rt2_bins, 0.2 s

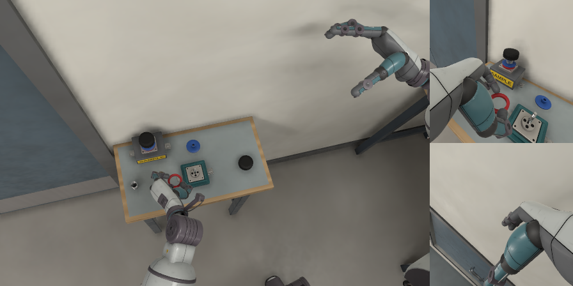R 570 -239 610, 16 99 -5, 96 -15 23, 119, tips 21 -14 152, 30 130 154, 6 130 155. L 634 176 67, 36 -49 -79, -81 -58 -1, 24, tips 24 -27 134, 25 -88 136, 9 -55 84. Camera 341 266 1284, 27 -21 -94, -48 -88 6

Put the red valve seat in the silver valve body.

0 128 128 128 128 128 128 0 128 128 128 128 128 128 128 128 128 128 105 141 129 127 99 235 128 127 128 128 128 128 128 128 126
